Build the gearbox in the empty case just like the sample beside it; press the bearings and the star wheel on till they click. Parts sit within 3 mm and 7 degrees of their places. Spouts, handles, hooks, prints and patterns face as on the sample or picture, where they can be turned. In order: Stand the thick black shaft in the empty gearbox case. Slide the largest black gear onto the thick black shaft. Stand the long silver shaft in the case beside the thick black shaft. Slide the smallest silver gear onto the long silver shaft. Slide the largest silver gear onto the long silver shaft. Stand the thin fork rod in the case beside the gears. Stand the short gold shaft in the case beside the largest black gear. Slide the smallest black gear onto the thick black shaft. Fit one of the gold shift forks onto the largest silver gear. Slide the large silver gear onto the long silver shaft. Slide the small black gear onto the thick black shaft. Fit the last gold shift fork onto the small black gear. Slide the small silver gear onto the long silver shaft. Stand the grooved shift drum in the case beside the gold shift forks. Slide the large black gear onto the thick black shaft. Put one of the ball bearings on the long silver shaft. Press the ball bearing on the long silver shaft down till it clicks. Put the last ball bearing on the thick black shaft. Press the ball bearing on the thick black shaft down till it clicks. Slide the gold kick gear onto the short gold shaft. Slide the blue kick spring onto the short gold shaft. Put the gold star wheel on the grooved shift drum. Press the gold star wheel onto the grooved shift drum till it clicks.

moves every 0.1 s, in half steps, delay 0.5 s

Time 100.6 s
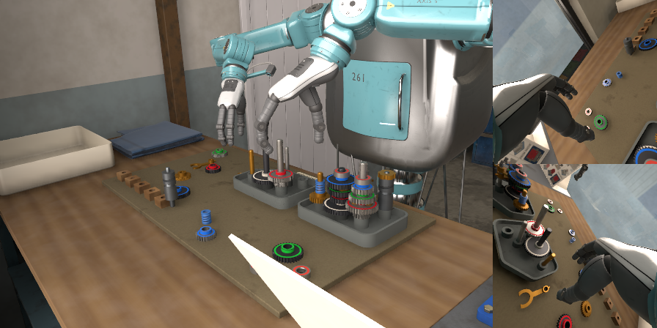C520 R487571508500600498463498407069t515507624i524591625m506591625e483527602 L516550424500600501595499532079t515501624i524406625m506406625e609507408

R487546515500508500500t500503500i500498500m500499500
R495528504t500508499i500496500m500496499
R500514500t500499500i500499500m501500500
Rt500498500
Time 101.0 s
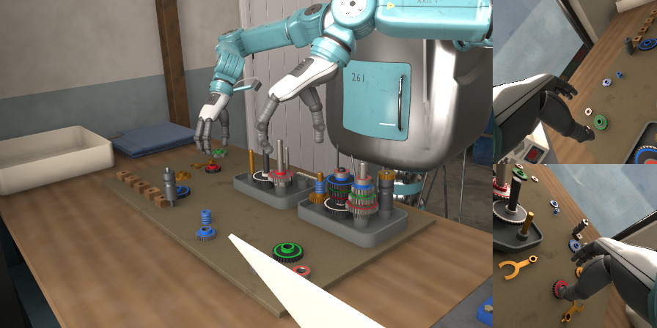C520 R474582524500600500440500420061t515510625i524586625m506584625e489524615 L516550424500600501595499532079t515500624i524406625m506406625e609507408

Rm500502500
hold
hold
R500514497t500505500i500495500m500495500
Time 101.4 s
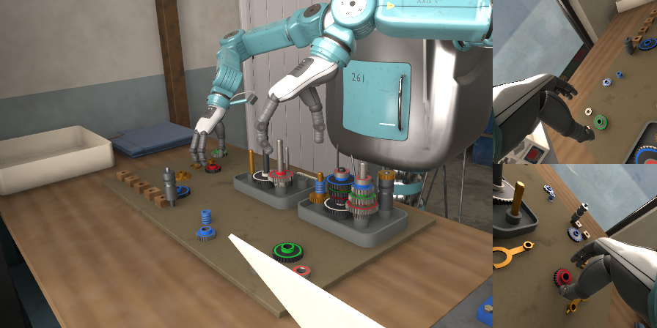C520 R471591527500600500436500423051t515515624i524582625m506581625e491526617 L516550424500600501595499532079t515501624i524406625m506406625e609507408

R500528497502500501500
R500532500t500505500i500495500
R500522500t500504500i500495500m500496500
R500512500t500504500i500495500m500496500
Rt500504500i500495500m500496500
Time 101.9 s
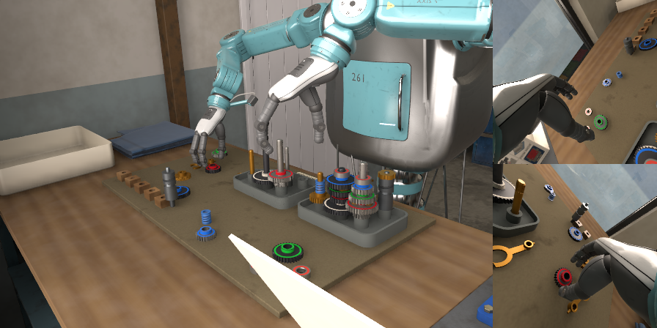C520 R471591527500600500436500423056t515511624i524582625m506583625e491526617 L516550424500600500595499532079t515500624i524406625m506406625e609507408

Rt500504500i500495500m500496501
Rt500505500i500495500m500496501
Ri500495500m500495500
R500502500t500506500i500495500m500494500
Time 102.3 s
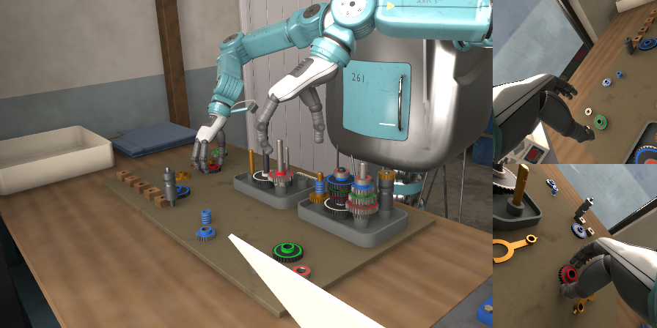C520 R471596527500600500436500423045t515517625i524577625m506577625e491529616 L516550424500600500595499532079t515500624i524406625m506406625e609507408

Rt500501500i500500499m500494500
Rt500505499i500498499m500499499
Rt501511498i499496499m500497498
Rt501516497i499494499m500495498
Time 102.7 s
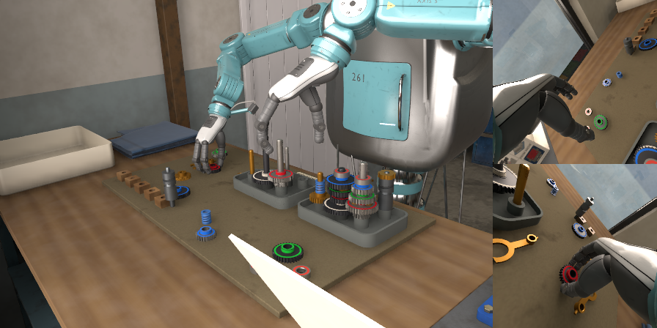C520 R471597526500600500436500423038t515518625i524570625m506572626e491529616 L516550424500600500595499532079t515500624i524406625m506406625e609507408

Rt501516497i499494499m500494498
Rt501516497i499493499
hold
R498492499
